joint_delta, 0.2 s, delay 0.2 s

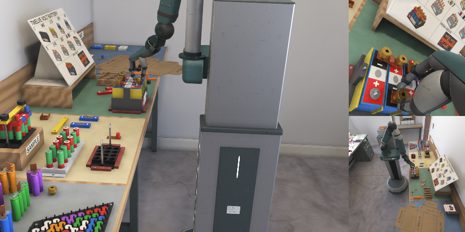R joints -62 31 137 -25 -1, 247 385 954, 1 -1 -100, 45 89 0, 4, tips 7 33 124, 23 59 126, 6 44 72. Torso joints 746. Base. Camera -1355 208 1431, 93 1 -37, 3 -100 4

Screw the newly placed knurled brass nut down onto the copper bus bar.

R500499500501500496t513511497i495491496m500500499 B500500500
